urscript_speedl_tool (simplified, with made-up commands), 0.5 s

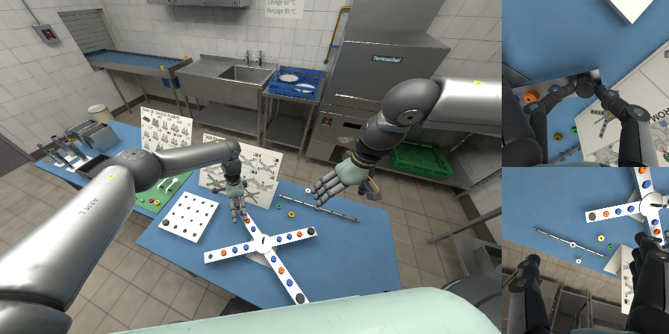R 280 445 296, 0 100 0, -99 0 -12, 126, tips 0 -75 145, 23 74 147, 0 74 147, -23 74 147. L -67 693 414, 3 100 -9, -22 10 97, 26, tips 0 22 145, 23 -103 129, 0 -22 147, -23 -102 130. Base. Head -7 47. Camera 780, 0 73 68, 100 0 0

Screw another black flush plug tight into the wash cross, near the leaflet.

right: speedl(in_tool([0.000, 0.000, 0.000, 0.00, 0.00, 0.00]), a=5)
right: rq_move(0)
right: set_thumb([0.000, 0.000, 0.000])
right: set_index([0.000, 0.000, 0.000])
right: set_middle([0.000, 0.000, 0.000])
right: set_ring([0.000, 0.000, 0.000])
left: speedl(in_tool([0.000, 0.000, 0.001, 0.00, 0.11, 1.10]), a=5)
left: rq_move(240)
left: set_thumb([0.000, -0.028, -0.012])
left: set_index([0.000, 0.020, 0.017])
left: set_middle([0.000, 0.050, -0.021])
left: set_ring([0.000, 0.024, 0.018])
set_base([0.000, 0.000, 0.000])
set_head([0.00, 0.00])
